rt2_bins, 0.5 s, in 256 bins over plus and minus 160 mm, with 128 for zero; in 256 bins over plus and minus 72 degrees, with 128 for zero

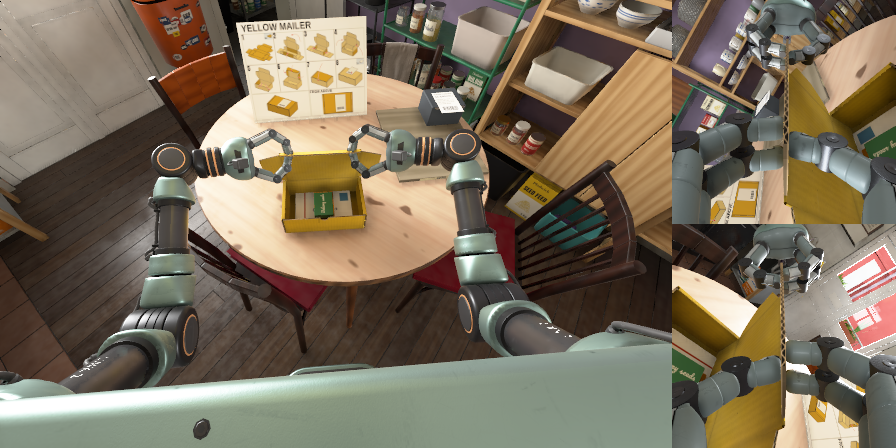R 593 -70 969, 26 95 -17, 54 0 84, 0, tips 0 -9 129, 12 7 131, -12 6 130. L 593 58 970, 26 -95 -17, -54 0 -84, 0, tips 0 9 129, 12 -6 131, -12 -5 130. Base. Camera 121 -6 1395, 54 -4 -84, -8 -100 0

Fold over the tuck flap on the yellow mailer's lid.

0 123 128 110 128 53 128 255 128 128 128 128 128 128 128 128 128 124 128 109 129 53 127 255 128 128 128 128 128 128 128 128 128 128 128 128
